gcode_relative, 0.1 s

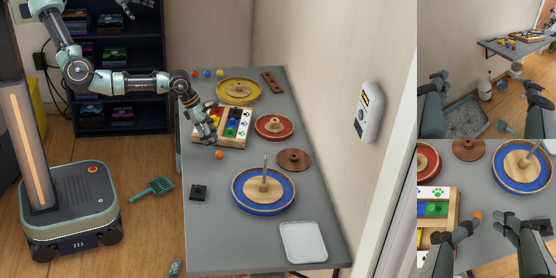R 528 -651 102, 39 -30 -87, -48 -87 8, 22, tips 0 -20 145, 12 19 147, -12 19 147. L 516 334 138, 61 -72 -34, -78 -62 -8, 126, tips 0 75 145, 12 -74 147, -12 -74 147. Base. Camera 54 -1945 1213, 26 73 -63, 94 -33 0

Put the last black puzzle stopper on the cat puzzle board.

T1 G91 G1 X-14.5 Y-18.4 Z-0.2 A0.5 B-0.5 C-2.8 S22.3
